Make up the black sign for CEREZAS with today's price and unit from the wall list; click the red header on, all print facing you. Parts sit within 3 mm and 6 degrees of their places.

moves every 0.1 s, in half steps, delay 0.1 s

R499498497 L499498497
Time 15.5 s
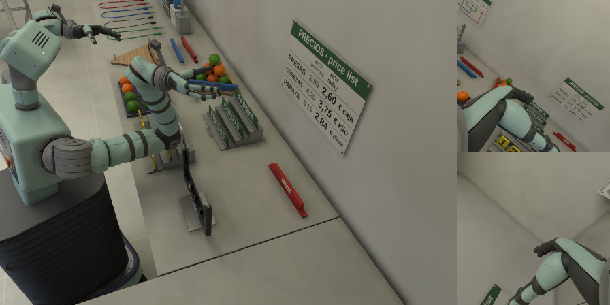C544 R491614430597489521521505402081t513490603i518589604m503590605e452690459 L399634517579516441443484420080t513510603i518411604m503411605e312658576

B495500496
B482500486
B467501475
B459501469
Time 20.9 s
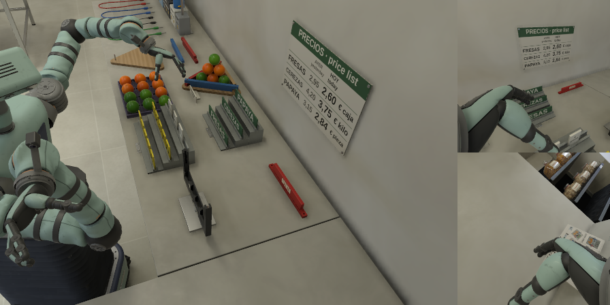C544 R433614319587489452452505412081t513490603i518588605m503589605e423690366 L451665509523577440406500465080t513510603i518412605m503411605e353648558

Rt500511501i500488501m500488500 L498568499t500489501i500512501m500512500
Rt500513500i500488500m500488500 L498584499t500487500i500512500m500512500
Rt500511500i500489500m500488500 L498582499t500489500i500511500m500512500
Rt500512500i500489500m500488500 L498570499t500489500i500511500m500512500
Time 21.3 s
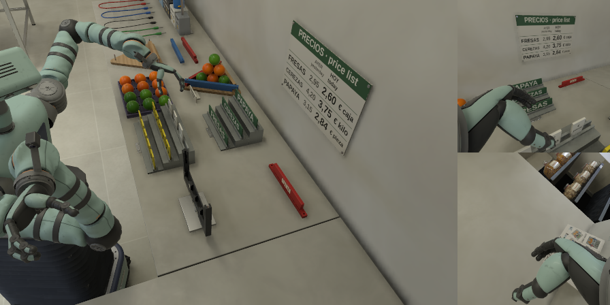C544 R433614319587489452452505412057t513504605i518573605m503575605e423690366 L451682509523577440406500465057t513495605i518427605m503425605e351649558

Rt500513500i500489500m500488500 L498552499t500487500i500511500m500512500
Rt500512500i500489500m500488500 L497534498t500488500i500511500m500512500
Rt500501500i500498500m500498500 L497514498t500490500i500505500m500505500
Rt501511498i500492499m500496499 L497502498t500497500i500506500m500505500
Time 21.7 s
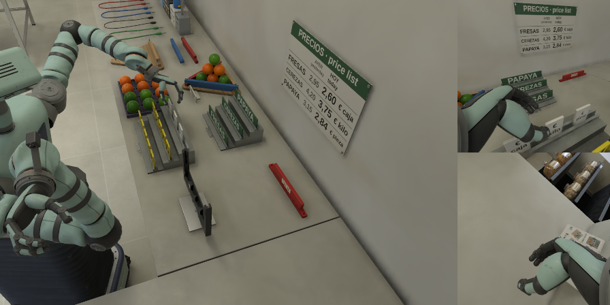C544 R433614319587489452452505412032t513517605i518562606m503562605e423690366 L451691509523577440406500465031t513482605i518439606m504439605e352649558

Rt500500499i500497500m500498500 Lt500497500m500503500
Rt500504500i500496500m500495500 Lt500496499i500505499m500503499
Rt500505499i500495499m500498500 Lt501482495i500513497m500507498
Rt502523493i499484495m500493497 Lt500497499i500503499m500501499
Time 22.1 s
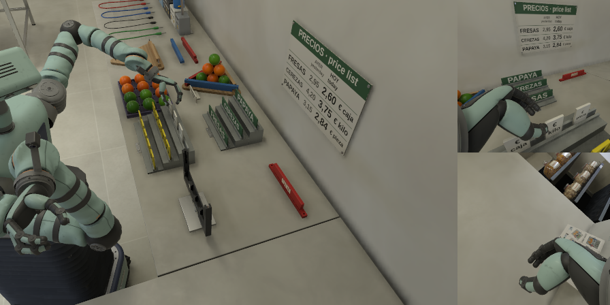C544 R433614319587489452452505412026t513520604i518558605m503559605e423690366 L451691509523577440406500465020t513476604i518445605m504442605e352649558

Rt500499500i500499500m500499500 Lt500503501i500497501m500500501
Rt501510497i500493498m500494499
R495496497t499489504i501509503m500502502 Lm500499501
R493496496t499493502
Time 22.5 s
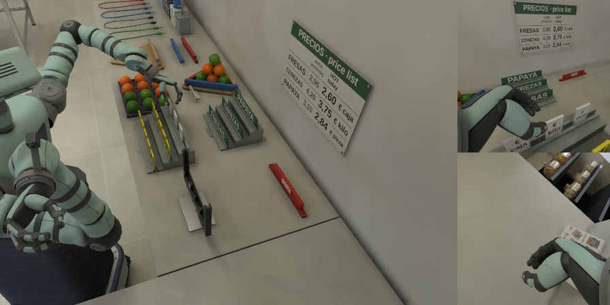C544 R433614319587489452452505412010t514530602i518550604m504555604e423690366 L451691509523577440406500465023t513479605i518443606m503442605e352649558

Rm500503501
Ri500503500
hold
hold
L504508486t500494500i500506500m500505500
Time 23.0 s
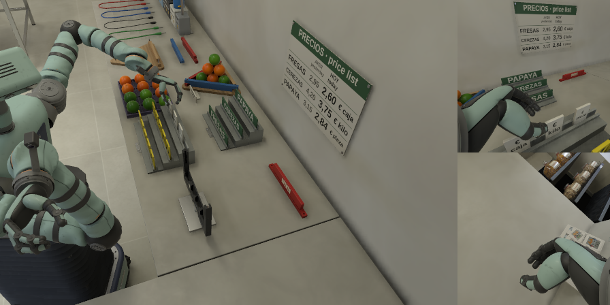C544 R433614318587489452452505412023t513521604i518557605m503558605e423690366 L451691509523577440406500465024t513479605i518442606m503442605e352649558

L508522472t500493500
L509528468500498500500i500507500m500505500
L509526468t500494500i500507500m500505500
L506520475t500495500i500507500m500505500
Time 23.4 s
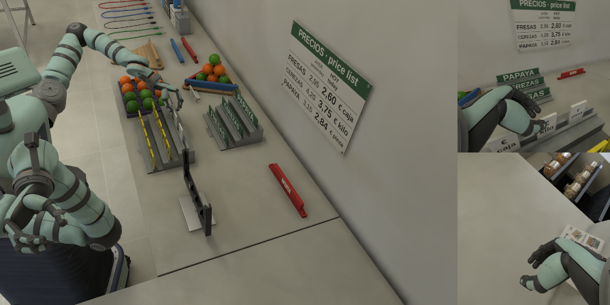C544 R433614318587489452452505412024t513521604i518557605m503558605e423690366 L454697502523577440407500464011t513472605i518449606m504448605e358652558

L504516483t500495500i500507500m500505500
L499510490t500495500i500507500m500506500
L499504494m500506500
L499502497t500500499i500502499m500506500
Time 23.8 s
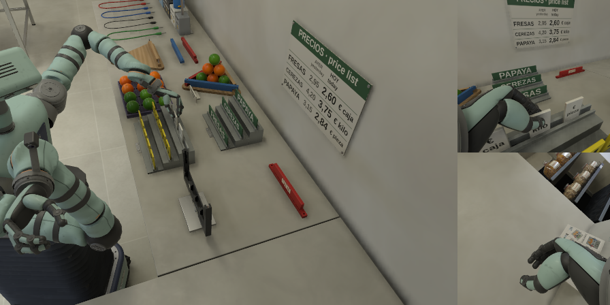C544 R433614318587489452452505412024t513521604i518557605m503558605e423690366 L454700500523577440407500464002t513469605i518454607m503453606e361654559

Lt500493497i499506498m500501499
Lt501486495i499508497m500501498
Lt501480493i499509497m500501498
Lm500502498
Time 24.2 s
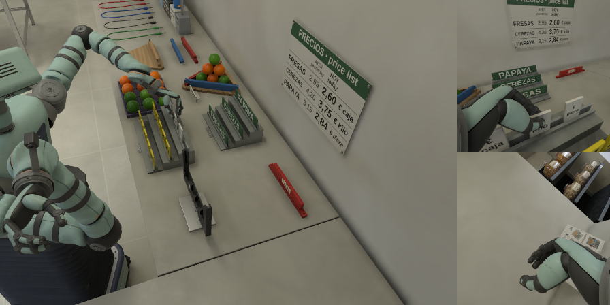C544 R433614318587489452452505412024t513521604i518557605m503558605e423690366 L455700500523577440407500464001t513469605i518457606m503455605e361654559

L497494498t501483494
L497474498i499511496m500503498
L498450496
L494434480
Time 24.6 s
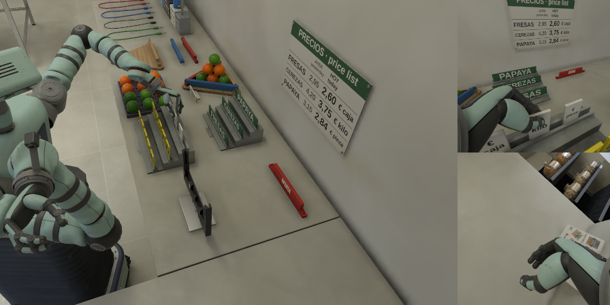C544 R433614318587489452452505412024t513521604i518557605m503558605e423690366 L455697500523577440407500464000t513468605i518456606m503455605e361653558

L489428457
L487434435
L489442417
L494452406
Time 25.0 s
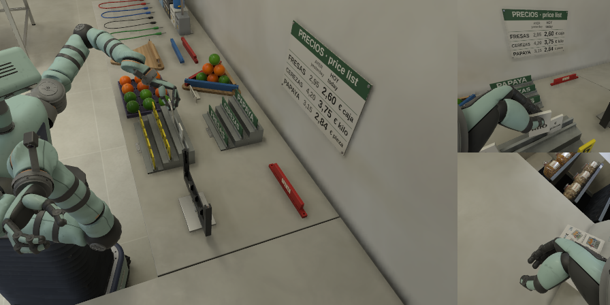C544 R432614318587489452452505412024t513521604i518557605m503558605e423690366 L453683490523577440407500464000t513468605i519457606m503454605e364652558

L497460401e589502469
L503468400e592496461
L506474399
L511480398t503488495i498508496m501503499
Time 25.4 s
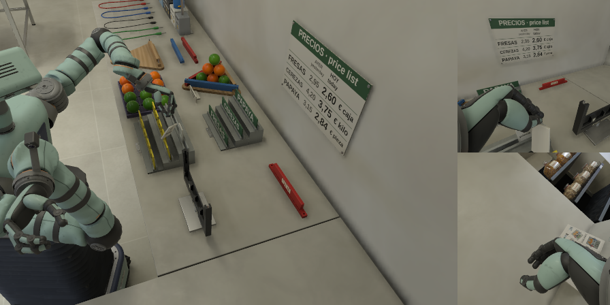C544 R433614318587489452452505412024t513521604i518557605m503558605e423690366 L453675468523577440407500464000t511463603i518460605m503456604e381652551

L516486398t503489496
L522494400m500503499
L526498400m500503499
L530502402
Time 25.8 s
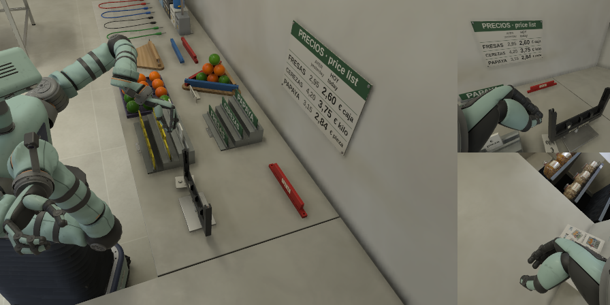C544 R433614318587489452452505412024t513521604i518557605m503558605e423690366 L458673446523577440407499464000t510463603i517459605m504457604e401651536

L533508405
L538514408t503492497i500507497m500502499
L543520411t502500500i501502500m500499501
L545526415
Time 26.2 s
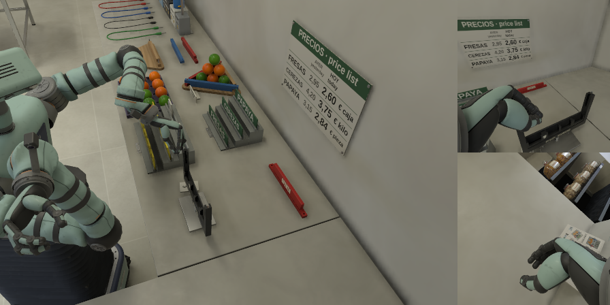C544 R433614318587489452452505412024t513521604i518557605m503558605e423690366 L466676425522577440407499464000t510463603i517458605m503457604e415651517

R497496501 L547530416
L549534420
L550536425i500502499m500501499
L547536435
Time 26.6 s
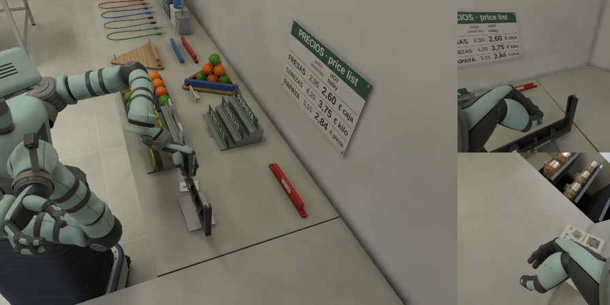C544 R433614318587489452452505412024t513521604i518557605m503558605e423690366 L478685404522577440407499464000t511464604i518458605m504456605e423657492

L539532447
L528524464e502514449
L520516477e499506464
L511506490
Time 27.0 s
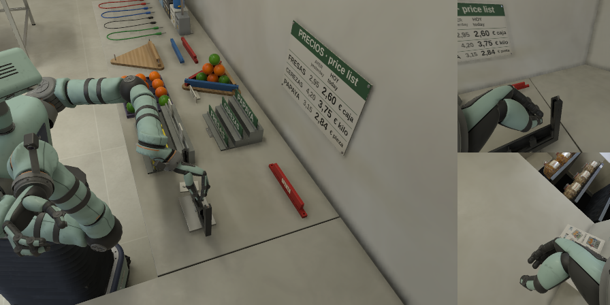C544 R433614318587489452452505412024t513521604i518557605m503558605e423690366 L485690394523577440407500464000t511464604i518458605m503456604e423660482

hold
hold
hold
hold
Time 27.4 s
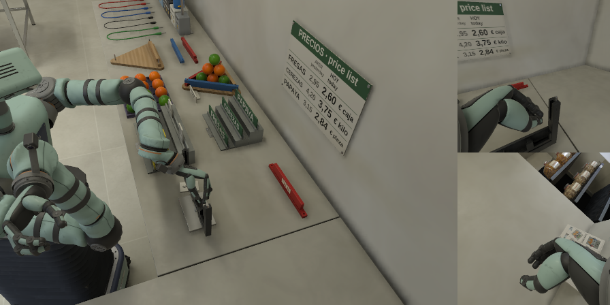C544 R433614318587489452452505412024t513521604i518557605m503558605e423690366 L486691394523577440407500464000t511464604i518458605m503456604e423660480

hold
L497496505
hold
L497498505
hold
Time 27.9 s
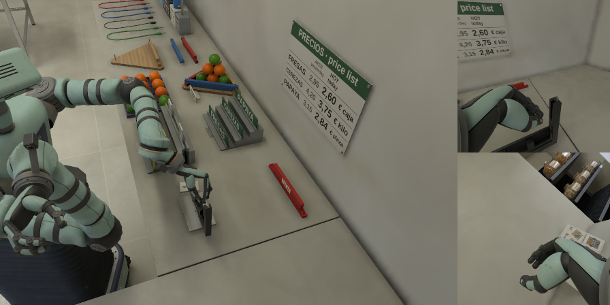C544 R433614318587489452452505412024t513521604i518557605m503558605e423690366 L486691394523577440407500464000t511464604i518458605m503456604e423660480

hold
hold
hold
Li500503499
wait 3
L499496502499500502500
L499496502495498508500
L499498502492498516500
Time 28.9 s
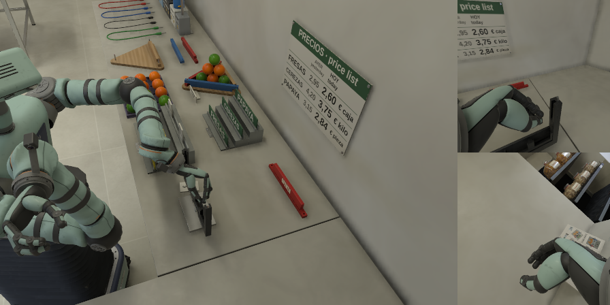C544 R433614318587489452452505412024t513521604i518557605m503558605e423690366 L486691394522576439407498464000t511464604i519458605m503456604e423660480

L500500500491496518500
L500500500493496515500
L499504502
L500506504
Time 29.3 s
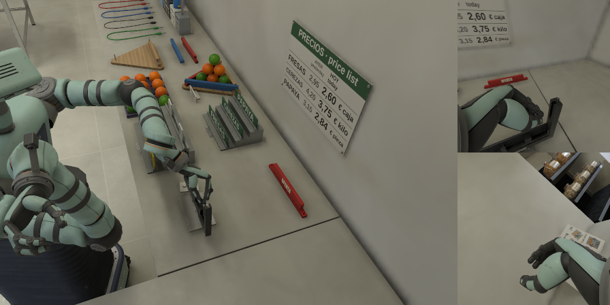C544 R433614318587489452452505412024t513521604i518557605m503558605e423690366 L486692394515575436409485462000t511464604i519458605m503456604e423661479

L501506506i499502499
L503504507
L501502506
L498502503
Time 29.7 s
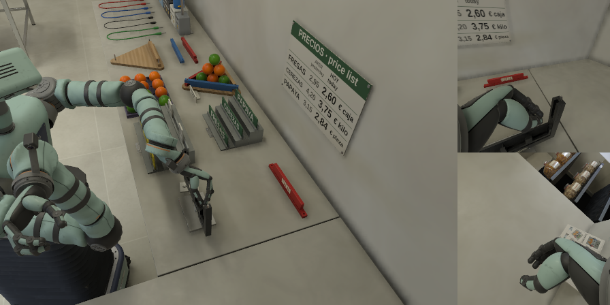C544 R433614318587489452452505412024t513521604i518557605m503558605e423690366 L487694394515575436409485462000t511464604i518458605m503456604e424662480

L495502504
L495502504502500501500
L497502501505500503500
L499504494509500504500
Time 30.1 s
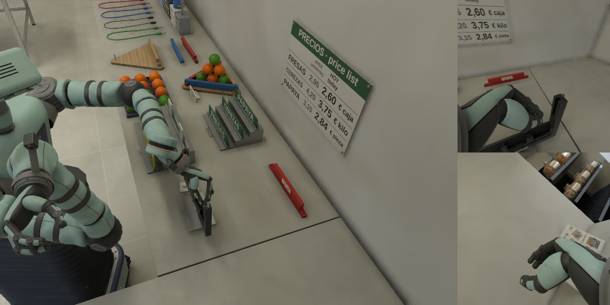C544 R433614318587489452452505412024t513521604i518557605m503558605e423690366 L487695395514576437409485462000t511464604i518458605m503456604e424663480

L499504494511500505500
L499504494509500504500
L498504496506500502500
L497506498504500500500
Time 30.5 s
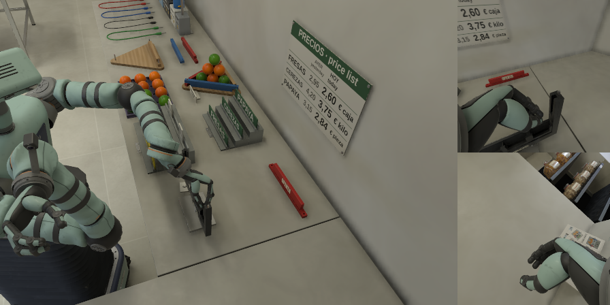C544 R433614318587489452452505412024t513521604i518557605m503558605e423690366 L487697393512581443409485461000t511464604i518458605m503456604e423661474

L497508501
L498508503
L498508503
L498508503
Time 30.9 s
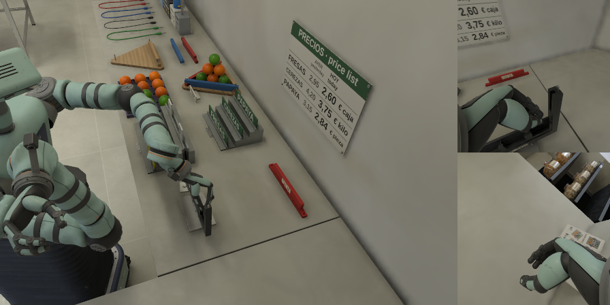C544 R433614318587489452452505412024t513521604i518557605m503558605e423690366 L487699393512582444409486461000t511464604i518458605m503456604e423662474

L496506502
L496506502
L496506502
hold
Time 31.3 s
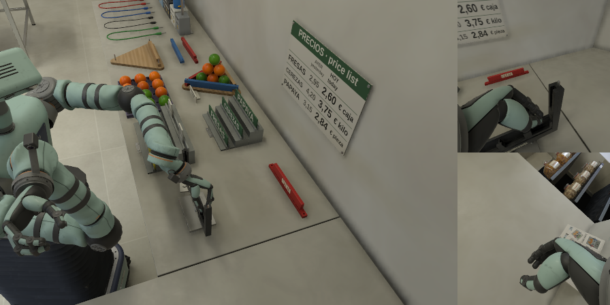C544 R433614318587489452452505412024t513521604i518557605m503558605e423690366 L487701393512582443409486460000t511464604i518458605m503456604e423663474

hold
L499494502
L499474502t501500499i500501500m500499500
L496452502t501505500i500495501m500495501
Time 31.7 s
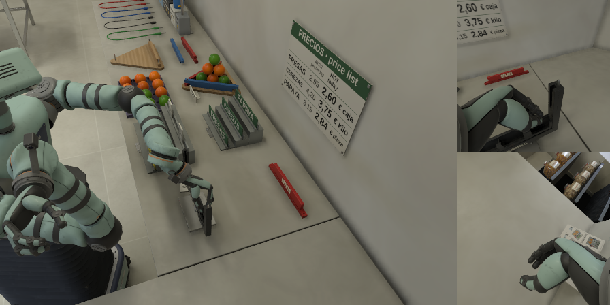C544 R433614318587489452452505412024t513521604i518557605m503558605e423690366 L487701393512582443409485461000t511464604i518458605m503456604e423664474

L493442503500496500500t501510501i500490501m500492501
L488438507503490499500t501510501i500487501m500491501
L474430519508482498500t501507501i500492499m500494500
L453426532513474499500
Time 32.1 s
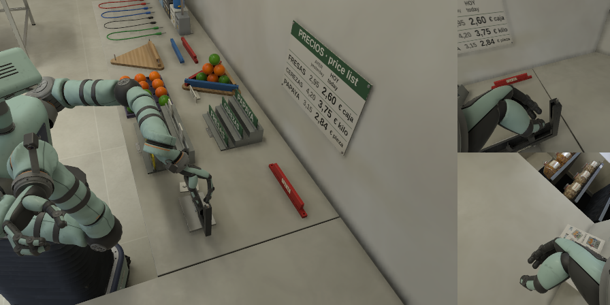C544 R433614318587489452452505412024t513521604i518557605m503558605e423690366 L486689394515583446411487456012t512473604i518448606m503448605e422657473

L435440546516468498500
L424458558516468498500
L422482566514468500500e482450531
L424502570516466501500e485462524
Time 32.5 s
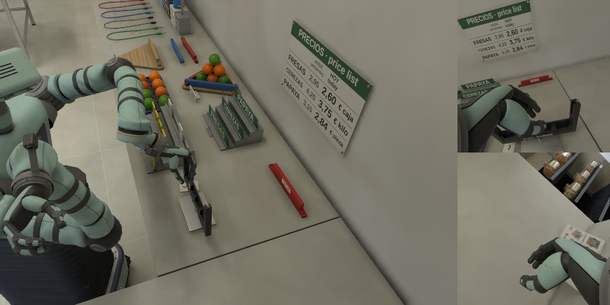C544 R433614318587489452452505412024t513521604i518557605m503558605e423690366 L472678405527587459424494436016t513475605i518447605m503446605e417641477

L432522573516466501500
L439536572517468499500
L448550573517468499500
L457558570516466501500
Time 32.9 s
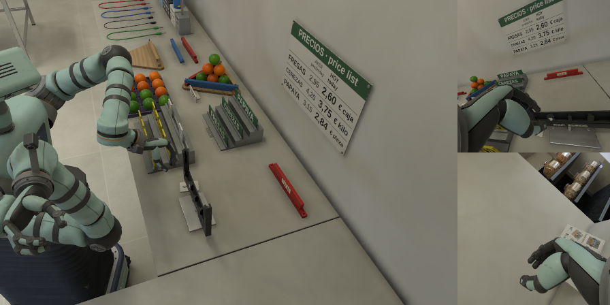C544 R433614318587489452452505412024t513521604i518557605m503558605e423690365 L459684421537590477442503419016t513475605i518446605m503446605e414633483

L468564568516466501500
L479564562514470500500
L489560550512478500500
L498558537509484501500e511524486
